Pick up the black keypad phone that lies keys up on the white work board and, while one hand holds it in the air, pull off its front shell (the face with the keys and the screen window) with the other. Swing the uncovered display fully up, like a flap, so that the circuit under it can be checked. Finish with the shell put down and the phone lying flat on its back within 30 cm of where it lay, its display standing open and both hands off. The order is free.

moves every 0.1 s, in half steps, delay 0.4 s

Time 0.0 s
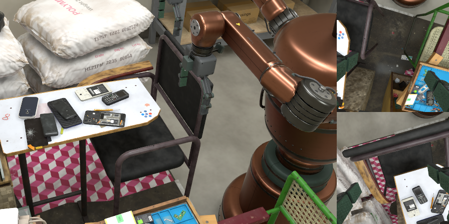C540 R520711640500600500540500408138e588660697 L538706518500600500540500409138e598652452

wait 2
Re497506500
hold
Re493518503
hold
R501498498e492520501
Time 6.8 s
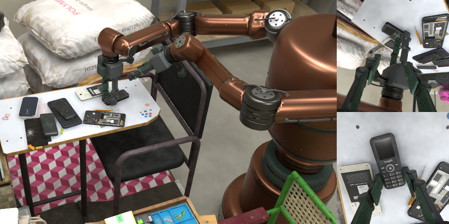C540 R466768591500600500563500422046e538709644 L493729582439571537448500415056e580680481

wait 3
R501496498
hold
hold
R502484501500502500500
R499472504501508498500
R498462506501520496500
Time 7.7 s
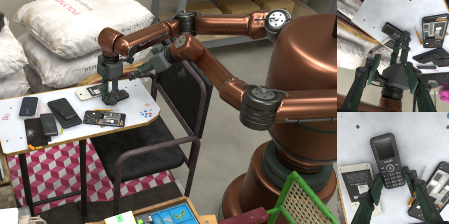C540 R466768591500600500563500422046e538709644 L493729582439571537448500415056e580680481

R497464508500532493500
R494470508500538493500 L500500500
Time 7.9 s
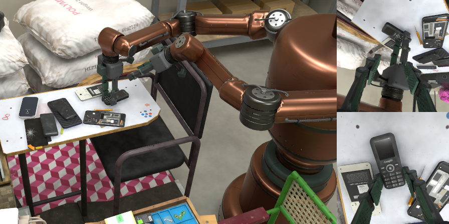C540 R466768591500600500563500422046e538709645 L493729582439570537448500415056e580680481

R495474511501542491500
R495478511501542491500
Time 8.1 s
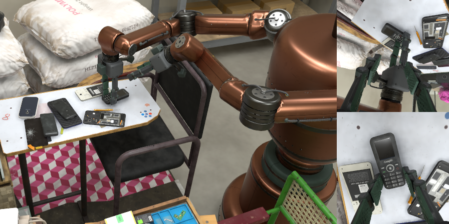C540 R466765591500600500560500420046e538707644 L493729582439571537448500415056e580680481

R495480511501544491500
R494484513501544491500
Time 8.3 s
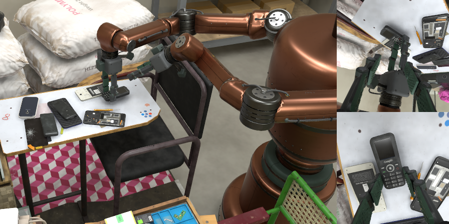C540 R466762592503600500552498414046e537706643 L493729582439570537448500415056e580680481

R494486513501544491500
R494486513501542491500
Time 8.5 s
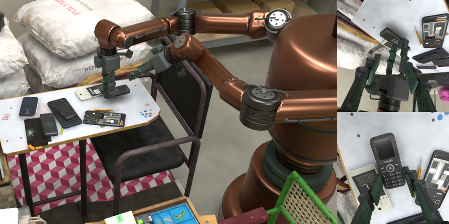C540 R465760593505600499540497408046e536705642 L493729582439570537448500415056e580680482

R494486513503542492500e495486489
R494488513503542492500e495486489
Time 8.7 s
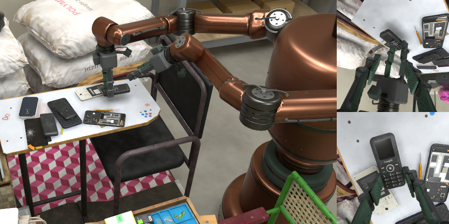C540 R465759594508600499527497404046e536705640 L493729582439570537448500415056e580680482

R492490514500544493500e494488491 L499500502
R492490514500544493500 L489512509
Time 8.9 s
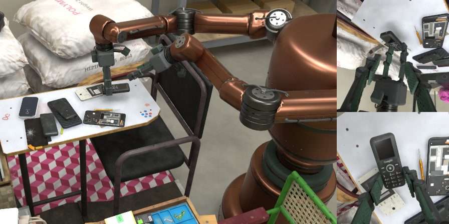C540 R464758595511599498513496401046e535704639 L493729582439571537448500415056e580680482

R491490516500544493500 L474524516
R491490516501542491500 L460542526
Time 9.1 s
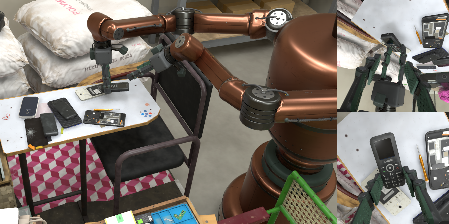C540 R464757596513599497500497400046e534702638 L493729582439570537448500415056e580680482

R490490518501542491500 L448550529
R490490518501540491500 L444554534
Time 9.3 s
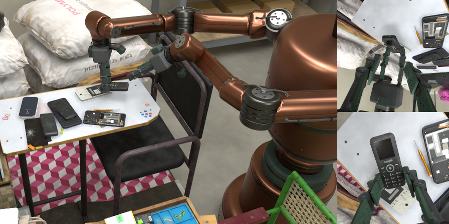C540 R463756597515599495487497401046e534702637 L492730582439570537448500415056e580681482

R490492518500536493500 L444548534
R494494513501524496500 L452534530
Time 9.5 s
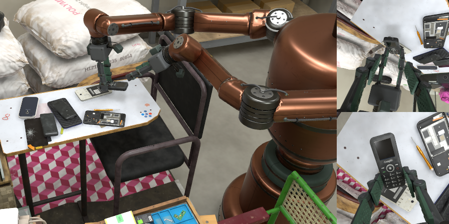C540 R462755599516598493473497404046e534701636 L490732584440571537448500415056e579683486

R497496505501512498500 L461522524
L478510514
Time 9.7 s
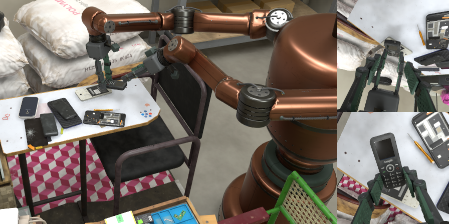C540 R461755600518598491464498407046e534701635 L486736586440571537448500415056e579684489

L491502506
hold
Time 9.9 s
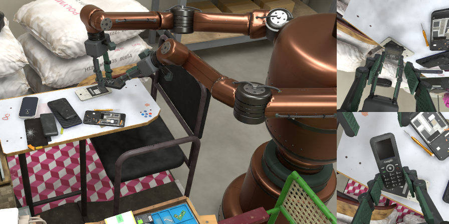C540 R460754602519597489451500413046e533699634 L480741590440571537448500415056e578688499

hold
hold
